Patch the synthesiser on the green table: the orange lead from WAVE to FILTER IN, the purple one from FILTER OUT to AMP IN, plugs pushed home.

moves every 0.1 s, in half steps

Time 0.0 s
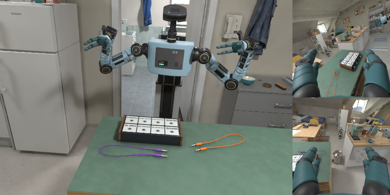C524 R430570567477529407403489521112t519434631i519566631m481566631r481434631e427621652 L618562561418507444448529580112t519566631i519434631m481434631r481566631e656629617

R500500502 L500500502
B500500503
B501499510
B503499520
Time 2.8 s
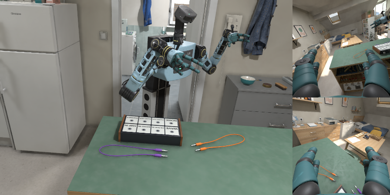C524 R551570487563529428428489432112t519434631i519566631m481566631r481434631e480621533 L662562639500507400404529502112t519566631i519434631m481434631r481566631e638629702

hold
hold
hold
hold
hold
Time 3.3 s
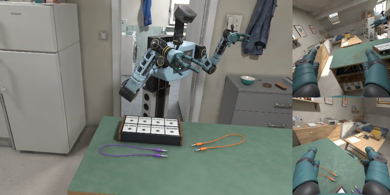C524 R551570488563529428428489432112t519434631i519566631m481566631r481434631e479621533 L662561639500507400404529502112t519566631i519434631m481434631r481566631e638629702

hold
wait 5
R510516500500496507500t500504500i500496500m500496500r500504500
R526534499500492514500t500512500i500488500m500488500r500512500
R544556496500486524500
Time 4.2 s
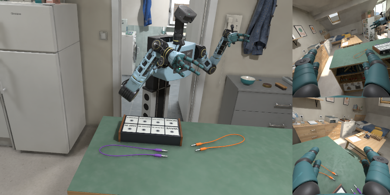C524 R554574487564532430430485430101t519442632i519559632m481559632r481441632e479621533 L662561639500507400404529502112t519566631i519434631m481434631r481566631e638629702

R555574495500482532500t500511500i500489500m500489500r500511500
R561588496502478538500t500511499i500490499m500490499r500510499
R563594495502476540500t500511497i500489499m500489499r500511499
R561598496501476543500t500511491i500489494m500489494r500511494
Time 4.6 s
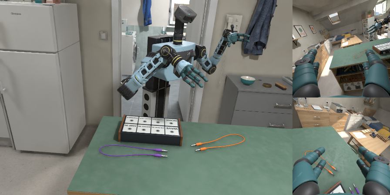C524 R563586486563544437441474423078t519454631i519548631m481548631r481452631e477618533 L662561639500507400404529502112t519566631i519434631m481434631r481566631e638629702

R558598496502476545500t500517483i500487487m500487487r500513487e483438480
R554598496502476545500t500515484i500484483m500484483r500516483e487424475
R549596497502474545500t500512488i500486485m500486485r500514485
R542594497501474543500t500508493i500490489m500490489r500510489
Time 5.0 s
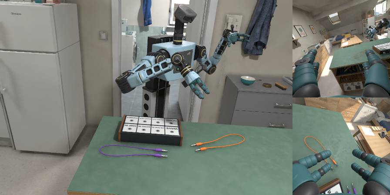C524 R574605486557563447464461415041t519473612i519529615m481529615r481471615e475607529 L662562639500507400404529502112t519566631i519434631m481434631r481566631e638629702

R535592495501476543500t500508496i500492493m500492493r500508493
R531590495503476542500t500507498i500492496m500492496r500508496
R529588496503476542500t500503499i500493498m500493498r500507498
R527586500502474545500t500502500i500498499m500498499r500502499
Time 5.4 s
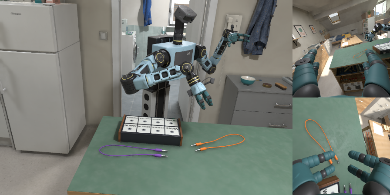C524 R579620485546576455485456411025t519480609i519521610m481521610r481479610e482605524 L662561639500507400404529502112t519566631i519434631m481434631r481566631e638629702

R524582503502474545500t500502499i500498498m500498498r500502498
R522578504506474543500t500504498i500496497m500496497r500504497
R518576502507474541500t500501499i500497499m500497499r500503499
R517572500512474541500t500499501i500499501m500499501r500501501
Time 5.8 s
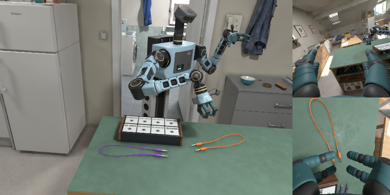C524 R582634485532587464510459409020t519482608i519518608m481518608r481482608e493611521 L662561639500507400404529502112t519566631i519434631m481434631r481566631e638629702

R513568498516474540500
R509562499521476537500t500499501
R506556498526478533500
R502550499529478531500
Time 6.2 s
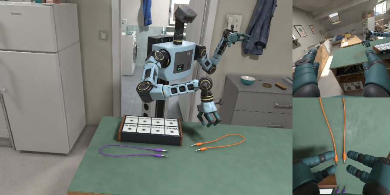C524 R584645484517596479530475408022t519481609i519519609m481519609r481481609e503614519 L662562639500507400404529502112t519566631i519434631m481434631r481566631e638629702

R499546498531480530500
R497546500529482526500
R497546500523484523500
R497550500517488517500
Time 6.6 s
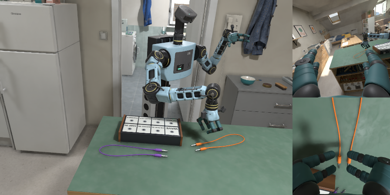C524 R583653484504600496541495409022t519481609i519519609m481519609r481481609e513615518 L662562639500507400404529502112t519566631i519434631m481434631r481566631e638629702

R496548498511492512500
R496536501
hold
hold
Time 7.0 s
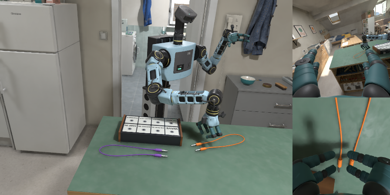C524 R583658484500600500544500410022t519481609i519519609m481519609r481481609e516616519 L662561639500507400404529502112t519566631i519434631m481434631r481566631e638629702

hold
hold
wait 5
R489502498502506499500
R482508496502510499500
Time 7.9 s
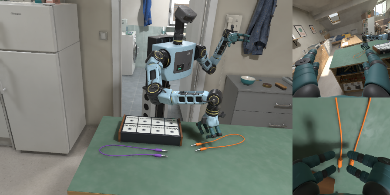C524 R583659484500600500543500410022t519481609i519519609m481519609r481481609e515616519 L662562639500507400404529502112t519566631i519434631m481434631r481566631e638629702

R475524493502516499500
R471538491500518500500
R477550492500514500500
R487554495
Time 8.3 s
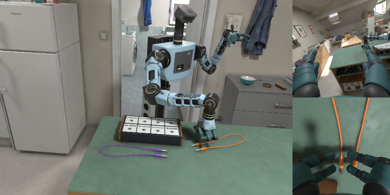C524 R579664483500600501535500406022t519481609i519519609m481519609r481481609e512618520 L662561639500507400404529502112t519566631i519434631m481434631r481566631e638629702

R494548499
R497536502
R498522501
hold
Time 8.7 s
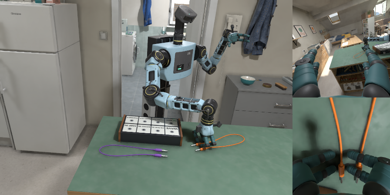C524 R578671483500600501534501406022t519481609i519519609m481519609r481481609e512620521 L662562639500507400404529502112t519566631i519434631m481434631r481566631e638629702

R498502501
hold
hold
hold
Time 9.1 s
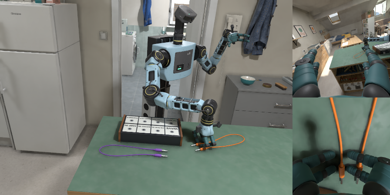C524 R578671483500600500534500406022t519481609i519519609m481519609r481481609e512620521 L662562639500507400404529502112t519566631i519434631m481434631r481566631e638629702

Rt500505500i500495500m500495500r500505500
hold
Rt500505500i500495500r500505500
Rt500505500i500495500m500495501r500505500
